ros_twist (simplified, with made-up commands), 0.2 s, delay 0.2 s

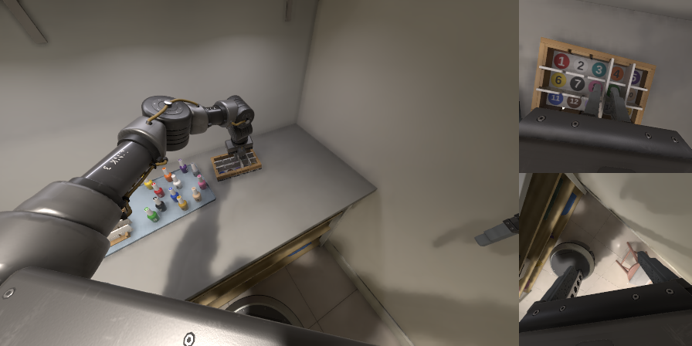R 365 -519 228, 0 0 -100, 0 -100 0, 110. L 719 219 61, 29 18 -94, 53 -85 0, 18. Base. Head 10 48. Camera 129 13 619, 66 12 -74, 17 -98 0

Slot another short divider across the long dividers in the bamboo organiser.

right_twist: {linear: {x: 0.000, y: 0.000, z: 0.000}, angular: {x: 0.00, y: 0.00, z: 0.00}}
right_gripper: {position: 0.110}
left_twist: {linear: {x: -0.166, y: 0.140, z: 0.048}, angular: {x: 0.01, y: -0.03, z: -0.50}}
left_gripper: {position: 0.018}
cmd_vel: {linear: {x: 0.000, y: 0.000}, angular: {z: 0.00}}
head: {pan: 0.00, tilt: 0.00}
